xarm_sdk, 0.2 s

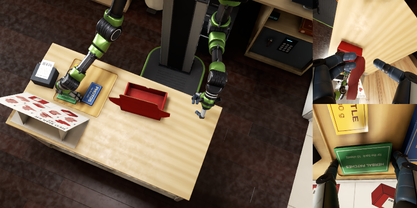R 558 -501 793, 6 0 -100, 1 100 0, 126, tips 0 -73 147, 12 74 147, -12 73 147. L 463 228 995, 16 -35 -92, 91 41 0, 35, tips 0 26 130, 12 -25 130, -12 -25 130. Base. Camera 1019 182 2548, -31 -9 -95, -32 95 1
right.set_servo_cartesian([558.2, -500.6, 793.4, -179.9, 3.2, 179.6])
right.set_gripper_position(850)
right.move_thumb(0.0, -73.3, 146.5)
right.move_index(11.5, 73.6, 146.8)
right.move_middle(-11.5, 73.3, 146.9)
left.set_servo_cartesian([462.9, 228.2, 994.6, -179.9, 22.9, 114.4])
left.set_gripper_position(233)
left.move_thumb(0.0, 26.4, 129.5)
left.move_index(11.5, -25.4, 130.4)
left.move_middle(-11.5, -25.3, 130.3)
base.move(0.0, 0.0, 0.0)

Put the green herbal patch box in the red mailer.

right.set_servo_cartesian([558.1, -501.3, 792.6, -180.1, 3.2, 179.5])
right.set_gripper_position(759)
right.move_thumb(0.0, -63.3, 145.5)
right.move_index(11.5, 61.6, 146.8)
right.move_middle(-11.5, 62.3, 146.9)
left.set_servo_cartesian([463.2, 227.7, 994.6, -179.8, 22.8, 114.4])
left.set_gripper_position(234)
left.move_thumb(0.0, 27.0, 128.7)
left.move_index(11.5, -25.5, 130.3)
left.move_middle(-11.5, -25.4, 130.3)
base.move(0.1, -0.2, 0.0)
